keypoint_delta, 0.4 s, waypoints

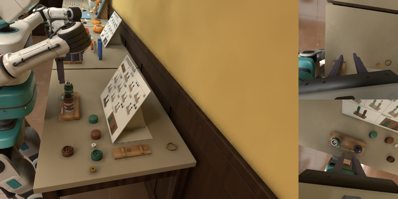R -378 515 979, 0 100 0, 46 0 -89, 30. L -376 510 1248, 0 100 0, 84 0 54, 41. Base. Camera 693, 6 51 86, 99 -11 0

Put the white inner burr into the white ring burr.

R590547387498500506503500495 L500500500 B500500500
